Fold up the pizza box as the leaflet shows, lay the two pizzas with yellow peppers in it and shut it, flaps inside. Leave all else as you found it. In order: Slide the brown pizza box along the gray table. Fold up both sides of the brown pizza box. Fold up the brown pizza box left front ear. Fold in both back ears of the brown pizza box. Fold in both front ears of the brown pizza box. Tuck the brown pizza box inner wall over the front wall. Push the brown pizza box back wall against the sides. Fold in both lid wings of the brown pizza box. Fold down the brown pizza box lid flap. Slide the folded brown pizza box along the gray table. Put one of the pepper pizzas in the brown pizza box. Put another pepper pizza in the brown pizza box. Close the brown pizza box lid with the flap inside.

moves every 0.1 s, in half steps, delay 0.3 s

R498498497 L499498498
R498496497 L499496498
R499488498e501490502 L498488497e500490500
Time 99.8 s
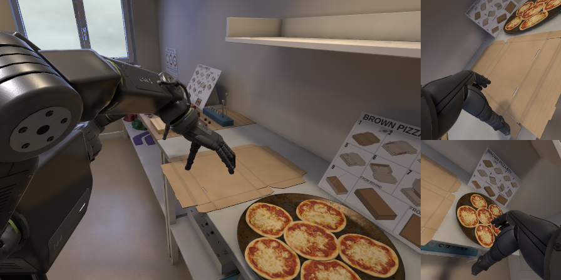C523 R499573381500600500600500502081t513490603i518589604m503590605r489590602l476588586e452514309 L466598485500600499400500497080t513510603i518411604m503410605r489410602l476412586e377588491

R499476498e501478502 L498476497e500478500
R497462499e501462502 L498462497e499462498
R496452498e501452502 L497450499e500452500
R496440498e500446500 L497438499e503446501
R498434497e498444501 L499432498e504442502
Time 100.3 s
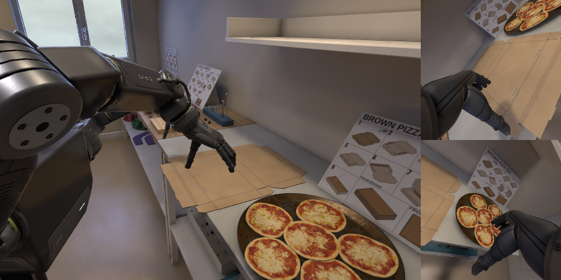C523 R499571381500600500600500502081t513490603i518589604m503590605r489590602l476588586e452513309 L466597485500600499400500497080t513510603i518411604m503410605r489410602l476412586e377587491

R498436497e498446501 L498436497e504444502
R498442497e498448501 L498442497e501446502
R499448498e501450502 L498448497e500450500
R499448498e501450502 L499448498e500450500
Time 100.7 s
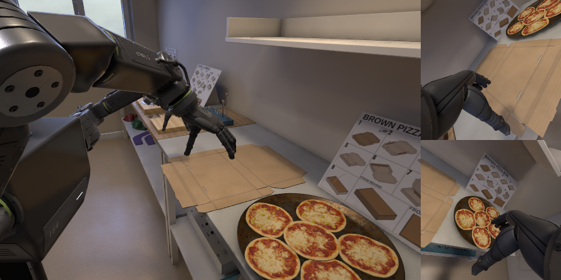C523 R499562381500600500600500502081t513490603i518589604m503590605r489590602l476588586e452504309 L466587485500600499400500497080t513510603i518411604m503410605r489410602l476412586e378578491

R499450498e501450502 L499450498e500450500
R498448497e501450502 L499446498e500448500
R498450497e501450502 L496448498e500450500
R496448498e501450502 L496446498e500448500
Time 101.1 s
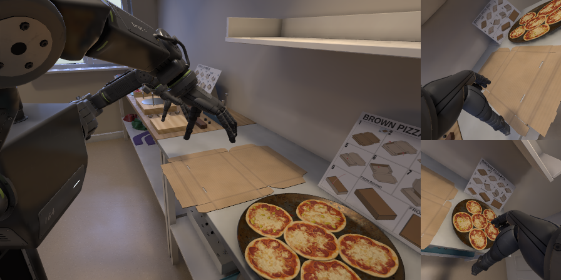C523 R499552381500600500600500502081t513490603i518589604m503590605r489590602l476588586e452495309 L466578485500600499400500497080t513510603i518411604m503410605r489410602l476412586e378569491

R496450498e501450502 L496450498e500450500
R496448498e501450502 L499448498e500450500
R498448497e501450502 L499448498e500450500
R498448497e501450502 L498448497e500450500
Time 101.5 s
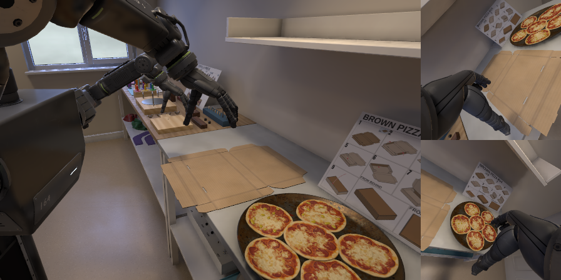C523 R499544381500600500600500502081t513490603i518589604m503590605r489590602l476588586e452487309 L466569485500600499400500497080t513510603i518411604m503410605r489410602l476412586e378560491

R498450497e501450502 L498450497e500450500
R498448497e501450502 L498448497e500450500
R499450498e502450503 L498448497e500450500
R499448498e501448502 L498446497e500448500
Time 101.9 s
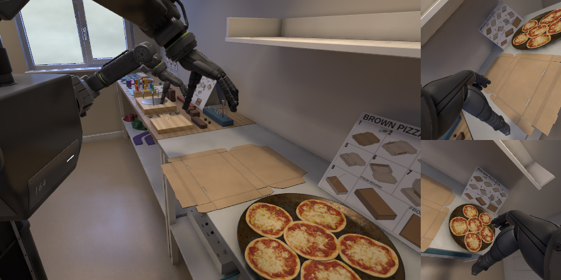C523 R499535381500600500600500502081t513490603i518589604m503590605r489590602l476588586e452478309 L466560485500600499400500497080t513510603i518411604m503410605r489410602l476412586e378552491

R499452498e502448503 L498450497e497448499
R496460498e502448503 L497458499e493450497
R496472498e502462503 L497470499e494462499
R496484498
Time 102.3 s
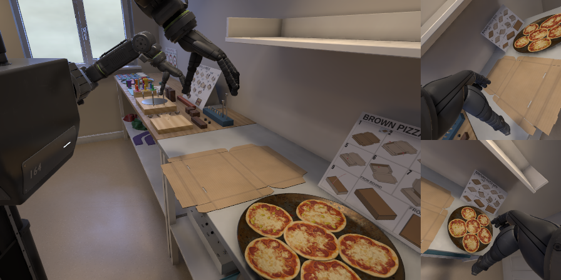C523 R499525381500600500600500502081t513490603i518589604m503590605r489590602l476588586e452467309 L466551485500600499400500497080t513510603i518411604m503410605r489410602l476412586e378541491

hold
hold
hold
B500502502
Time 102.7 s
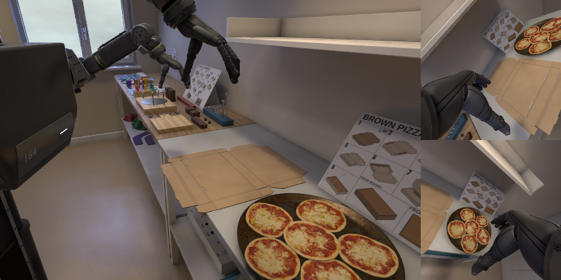C523 R499521381500600500600500502081t513490603i518589604m503590605r489590602l476588586e452462309 L466546485500600499400500497080t513510603i518411604m503410605r489410602l476412586e377536491

B501509509
B503520518
B504531528
B505540537
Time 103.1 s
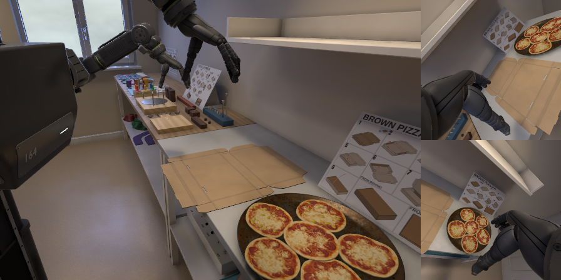C523 R499521382500600500600500502081t513490603i518589604m503590605r489590602l476588586e452462309 L466546485500600499400500497080t513510603i518411604m503410605r489410602l476412586e377536491

L498504511 B505547544
B505552549
B505556552
B506557554
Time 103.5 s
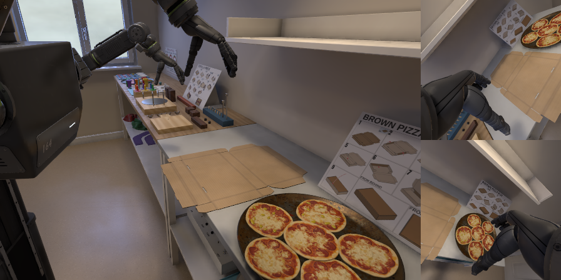C523 R499521400500600500600500510081t513490603i518589604m503590605r489590602l476588586e457462326 L458546501500600500401500490080t513510603i518411604m503410605r489410602l476412586e369536501

B506557553
B505554550
B505549545
B504541539
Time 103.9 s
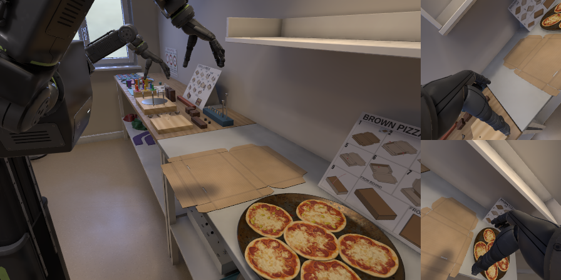C523 R493521441500600500597500525081t513490603i518589604m503590605r489590602l476588586e463462360 L438546534500600499403500475080t513510603i518411604m503410605r489410602l476412586e350536519

B504533531
R501498487 B503523522
B502513512
hold
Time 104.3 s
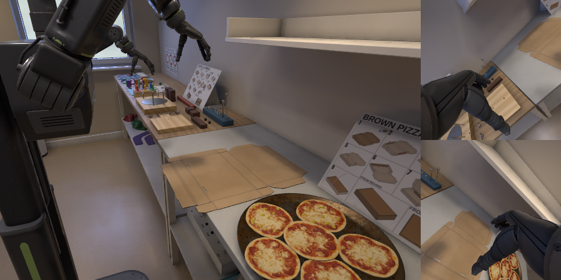C523 R483521476500600499593500537081t513490603i518589604m503590605r489590602l476588586e465462390 L416547561500600499407500462080t513510603i518411604m503410605r489410602l476412586e331536534

hold
hold
hold
hold
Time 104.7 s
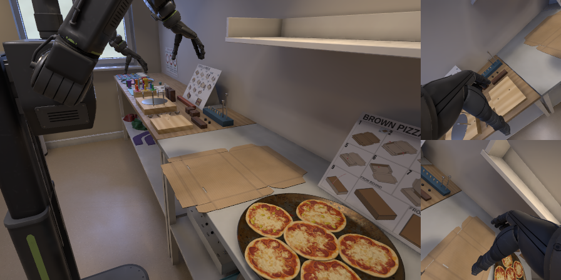C523 R479521486500600500591500541081t513490603i518589604m503590605r489590602l476588586e464462399 L409546568500600499409500458080t513510603i518411604m503410605r489410602l476412586e324536538

hold
Li499500500m500506500r500501500
Li498500500m500528495r500517501l501507503
Li496500500m501547477r501544490l503531505
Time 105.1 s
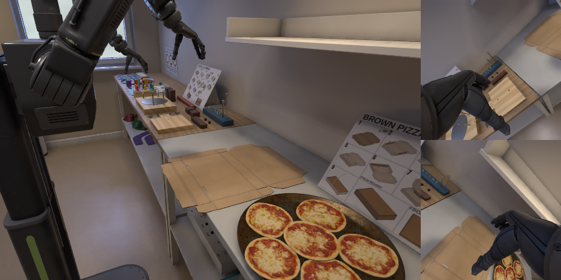C523 R480521485500600500591500541081t513490603i518589604m503590605r489590602l476588586e464462400 L409546567500600499409500458080t513510603i518411604m503410605r489410602l476412586e325536538

Li496500500m502545463r502554465l506551489
Lm502526466r502539456l505547465
Lr501516466l504526461
Lm500502492l501506475
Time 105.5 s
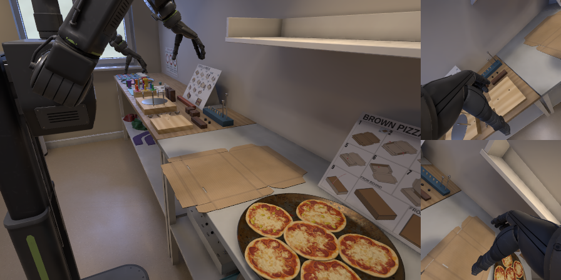C523 R480521485500600500591500541081t513490603i518589604m503590605r489590602l476588586e464462400 L409546567500600499409500458073t513510603i516411604m503437600r490428603l477421590e325536538

Lm500501495l500499491
Lm500500496r500500498
Ri499500500m500494500r500499500 Ll500499498
Ri497500500m500472495r500483501l501493503 Lr501500498
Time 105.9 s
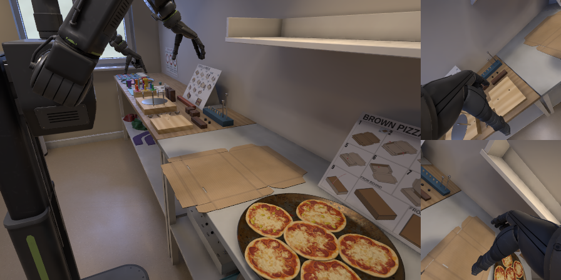C523 R480521485500600500591500541081t513490603i518589604m503590605r489590602l476588586e464462400 L409546568500600499409500458060t513511603i513412604m505463566r491467560l482468554e325536538

Ri496500500m501453477r501456489l503469505 Ll500500499
Ri496500500m502455463r502446464l506449489
Rm502474466r502462455l505453465 Lr500499498
Rm501491480r501485464l503474460
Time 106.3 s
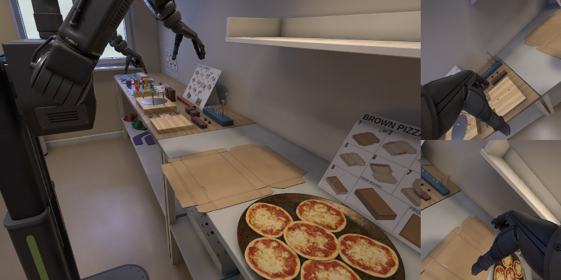C523 R480521485500600500591500541081t513490603i517589604m503581605r489586603l477587586e464462400 L409546567500600499409500458060t513511603i513412604m505463562r491467558l482467551e325536538

Rm500498492l501494475
Rm500499495l500501491
R502504492500498500500m500500496l500501497
R517534472498486497500r500501499l500501498
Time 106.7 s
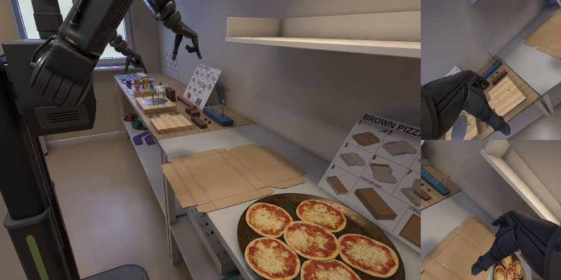C523 R480521485500600500591500541060t513489603i513588604m505537568r491534561l482532560e464462400 L409546568500600499409500458060t513511603i513412604m505463562r492467556l482467550e325536538

R533570449497474495500
R546596431496464493500
R548606425496460493500e552540434
R548606425494458492500e550544434
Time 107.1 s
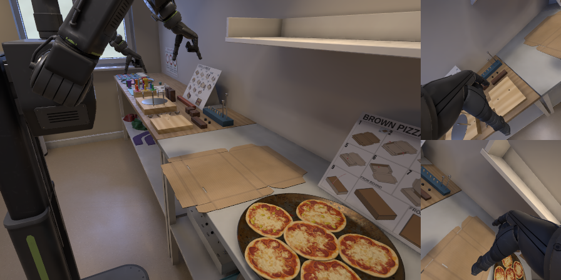C523 R481524483501600499589500545060t513489603i513588604m505536562r491534556l482533551e467464396 L409546568500600499409500458060t513511603i513412604m505463562r492466555l482467550e325536538

R547608426494458492500e549550436
R545608427494460492500e559572430
R543608428494460492500e568602419
R545610427494460492500e569628409
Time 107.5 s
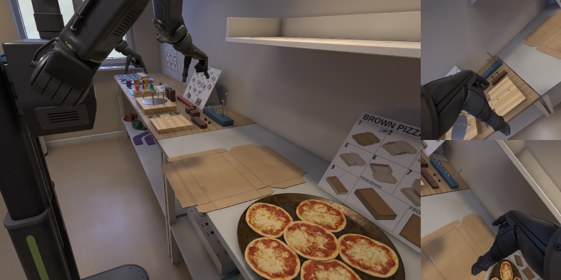C523 R489540472505600497578498562060t513489603i513588604m505536562r491534556l482533550e474469388 L409546567500600499409500458060t513511603i513412604m505463562r492466555l482467550e325536538

R547610426494460492500e554630407
R547612426494460492500e536632406
R546612429494460492500e519626413
R544612432494460492500e506616419
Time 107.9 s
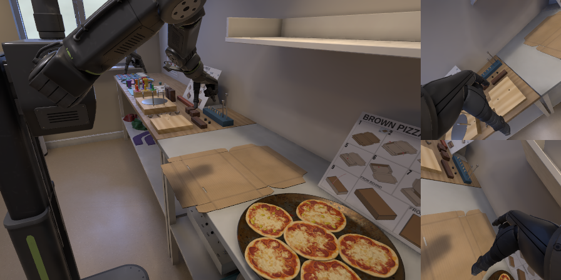C523 R498561459511599496558497581060t513489603i513588604m505536562r491534556l482533550e488490370 L409546568500600499409500458060t513511603i513412604m505463562r492466555l482467550e324536538

R544614432496460491500e495600431
R541616435496458491500e491588446
R540618437494458492500e491578461
R536622445494458492500e496574479
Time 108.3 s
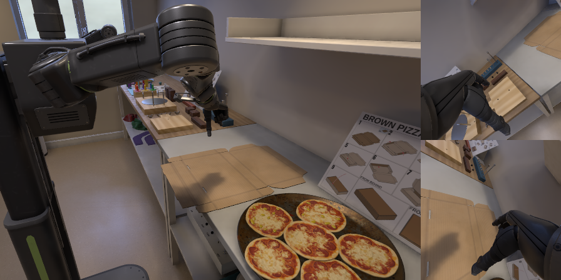C523 R505578449516599496540497592060t513489603i513588604m505536562r491534556l482533550e490506359 L409546567500600499409500458060t513511603i513412604m505463562r492466555l482467550e324536538

R530618454494462492500e499562496
R517584472497474492500e502540503
R507544486
hold
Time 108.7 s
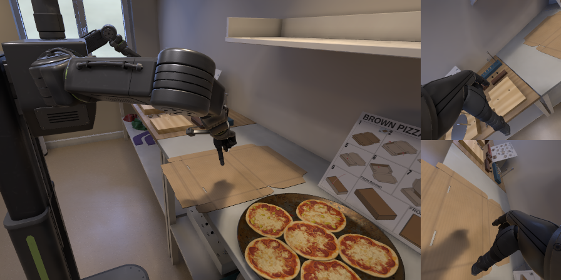C523 R512598438521598498516499599060t513489603i513588604m505536562r491534556l482533550e489521351 L409546567500600499409500458060t513511603i513412604m505463562r492466555l482467550e324536538

hold
R499496498500500500500
hold
R499498498
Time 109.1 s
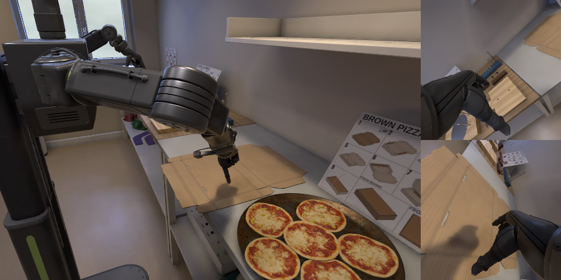C523 R515609435525597499504500600060t513489603i513588604m505536562r491534556l482533550e489526352 L409546567500600499409500458060t513511603i513412604m505463562r492466555l482467550e324536538

hold
hold
hold
L499502498
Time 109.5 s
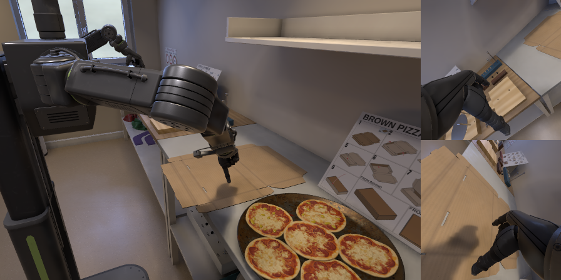C523 R515609435525597499504500600060t513489603i513588604m505536562r491534556l482533550e489526352 L409546567500600499409500458060t513511603i513412604m505463562r492466555l482467550e324536538

L502510499499500498500
L504518502496500498500e506516501
L507528503493498497500e508522502
L512536504492498496500e507532500
L517548503491500494500e512538499
L524556501490500492500e516546499
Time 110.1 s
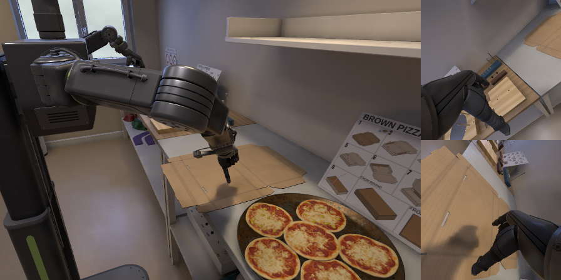C523 R515609435525597499504500600060t513489603i513588604m505536562r491534556l482533550e489526352 L410548568501600499409500458060t513511603i513412604m505463562r492466555l482467550e324537538

L532566498487502492500e522552500
L542572491487504492500e527556501
L552580485486506490500e534560501
L564584474486508490500e543564503
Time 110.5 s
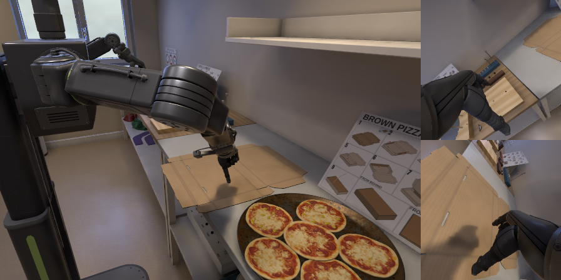C523 R515609435525597499504500600060t513489603i513588604m505536562r491534556l482533550e489526352 L412555568504600493409500458060t513511603i513412604m505463562r492466555l482467550e326543538

L578586463486512490500e551566505
L592586451486516490500e562566507
L603582439489520491500e570564509
L612578423491526489500e579562507
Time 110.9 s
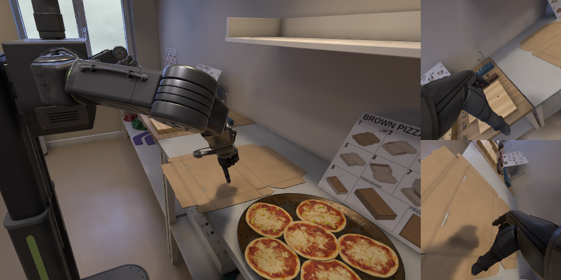C523 R515609435525597499504500600060t513489603i513588604m505536562r491534556l482533550e489526352 L421569566508598485408501461060t513511603i513412604m505463562r492466555l482467550e332553538

L620570409495530489500e588556509
L625562396498534489500e595550509
L627552384502536489500e601540512
L624544375505538489500e606530511
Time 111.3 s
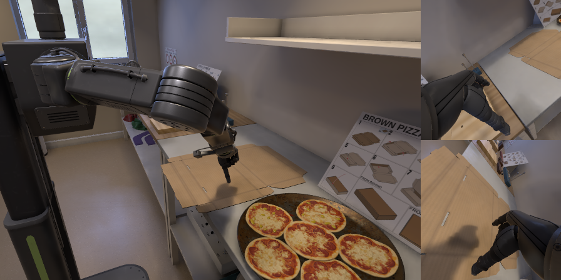C523 R515609435525597499504500600060t513489603i513588604m505536562r491534556l482533550e489526352 L441585555511596475404504473060t513511603i513412604m505463562r492466555l482467550e347566540

L615536369509542489500e606520511
L605530368515544490500e609508512
L591526370519544490500e607496513
L579522376522544490500e604486513
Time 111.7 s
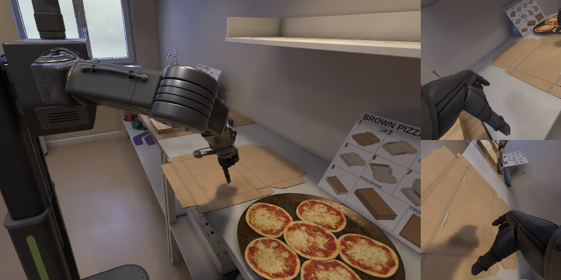C523 R515609435525597499504500600060t513489603i513588604m505536562r491534556l482533550e489526352 L460594538510596474401508492060t513511603i513412604m505463562r492466555l482467550e360571541

L565522385525544491500e599478511
L552522398528542491500e593472510
L541522413529540493500e586466510
L530522430530536495500e578462509
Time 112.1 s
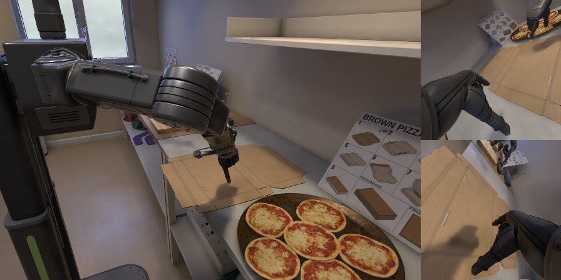C523 R515609435525597499504500600060t513489603i513588604m505536562r491534556l482533550e489526352 L477599516509598482402512518060t513511603i513412604m505463562r492466555l482467550e378571544

L523522444530534495500e569460507
L516522458528530496500e559460506
L511520469526526495500e551462505
L507518481524522496500e541466504
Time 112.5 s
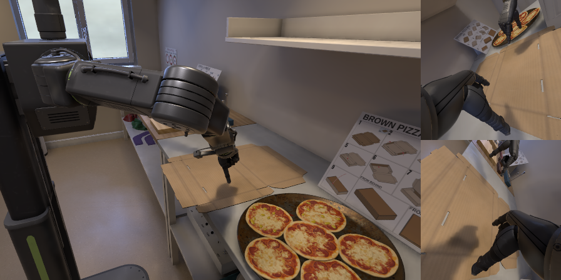C523 R515609435525597499504500600060t513489603i513588604m505536562r491534556l482533550e489526352 L486603501510599497410511543060t513511603i513412604m505463562r492466555l482467550e393566545

L504514488519518497500e533470502
L503510493516514499500e527476501
L499508496512510499500e520482501
Le513488501
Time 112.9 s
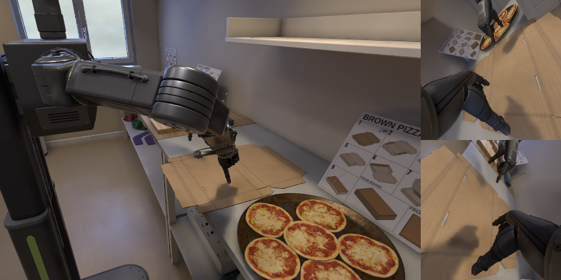C523 R515609435525597499504500600060t513489603i513588604m505536562r491534556l482533550e489526351 L488607495513598511419504559060t513511603i513412604m505463562r492466555l482467550e402559546

hold
hold
hold
hold
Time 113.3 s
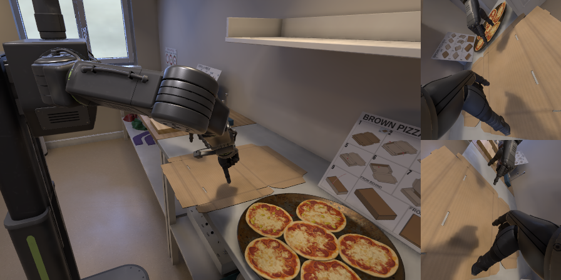C523 R515609435525597499504500600060t513489603i513588604m505536562r491534556l482533550e489526351 L489609494515597518423500564060t513511603i513412604m505463562r492466555l482467550e406556547

L498498501502500499500
L497498499
hold
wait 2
R497528499 L496528498
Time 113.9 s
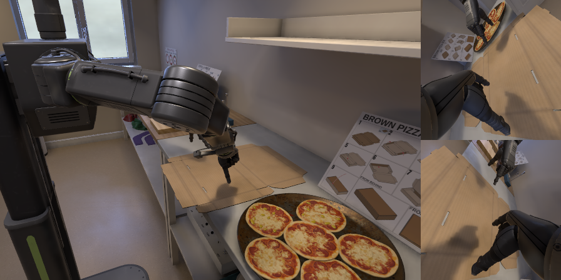C523 R515609435524597499504500600060t513489603i513588604m505536562r491534556l482533550e489526351 L489609495515597519424500564060t513511603i513412604m505463562r492466555l482467550e406556547

R497558499 L496558498
R496584498 L496582498
R496586498 L497584499499502498500
R496574498 L497572499
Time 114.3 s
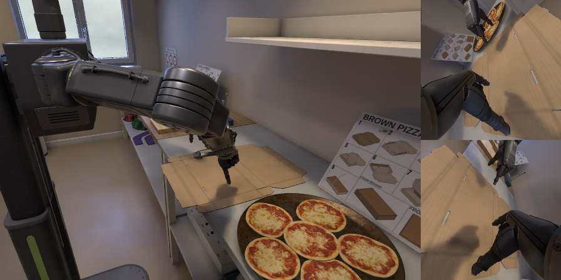C523 R515611435524597499504500600060t513489603i513588604m505536562r491534556l482533550e489526352 L489611494515597519424500564060t513511603i513412604m505463562r492466555l482467550e406556546

R494556499 L494556499
R496532501 L496534498
R494516499500500500500 L494516502
R485514503 L483514507
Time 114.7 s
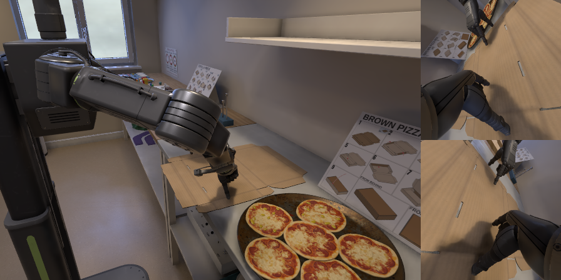C523 R515625434524597499504500600060t513489603i513588604m505536562r491534556l482533550e489536355 L489625494516597518424500565060t513511603i513412604m505463562r492466555l482467550e405562543

R469514508t504501501i503502500 L467512512498498501500i502499500
R444512518499498503500 L439512521t505500500
R422512523498498501500t508502501i506502500 L417512526498498501500i503500500
R408510527498496501500t510502502i507500501 L400512530498498501500t509502500i503501501
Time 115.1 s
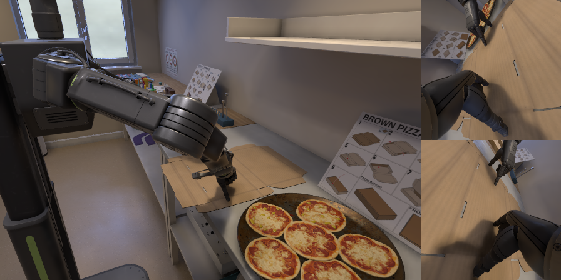C523 R513627435525597500504499600062t507488602i509588603m505536562r491534556l482533550e489539355 L487627494516597519424500565060t508510603i511410603m505463562r492466555l482467550e404564543

R405510527t511502502i507498502 L397512530t510503500i503502501
R419510523t512503502i507497502 L412512527498498501500t512502500
R437510518t512503502i507496502 L432512521498498501500t512502500i503503501
R460510512t513504502i507496502 L458512513t512501500i503504502
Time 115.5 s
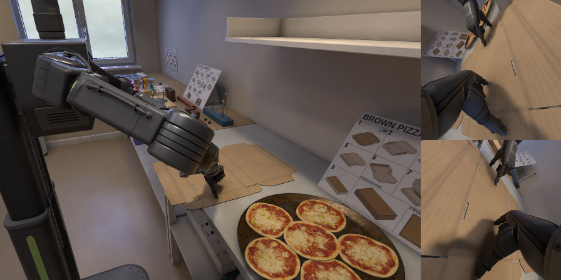C523 R500627439525597500502500600063t508488602i511592602m505536562r491534556l482533550e486546353 L473627498516597519423500564061t507510603i512409603m505463562r492466555l482467550e392562548

R477512505t513504502 Lt511499501i503506503
Rt513505502i506495502 Lt511498501
Rt513506502i506495502 Lt511497501i503507503
Rt514506502 Li503507503
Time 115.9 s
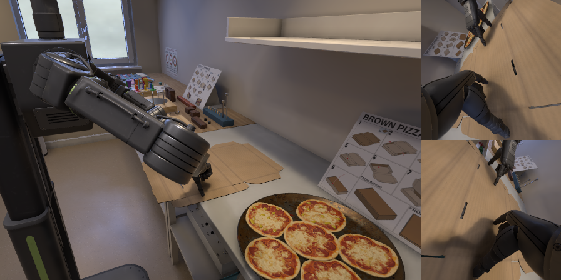C523 R493627442525597500502499600064t509487602i512591603m505536562r491534556l482533550e485549353 L465627500516597519423500564065t511513602i512407602m505463562r492466555l482467550e385560550

Rt514507503i506494503 Lt511496501i503508503
Rt515508503 Lt512496501
R493512500498500501500 Lt511495502i503509504
R493502500t506509503i502488501 L494500502t504492503i501510503
